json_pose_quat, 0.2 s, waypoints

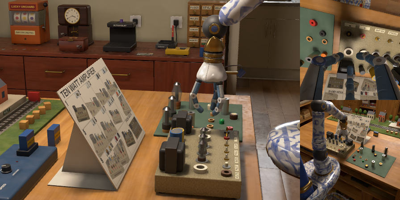R 411 38 139, 2 2 -100, 32 95 3, 37, tips 0 -27 147, 23 13 147, -23 14 147. Base. Camera 341 1435 594, 17 -94 -30, -98 -18 0
{"arm": {"position": [0.411, 0.038, 0.139], "rotation": [0.008, 0.163, 0.986, 0.013], "gripper": 0.037, "thumb": [0.000, -0.027, 0.147], "index": [0.023, 0.013, 0.147], "middle": [-0.023, 0.014, 0.147]}, "base": [0.000, 0.000, 0.000]}

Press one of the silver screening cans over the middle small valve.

{"arm": {"position": [0.424, -0.014, 0.132], "rotation": [0.004, 0.176, 0.984, 0.003]}}
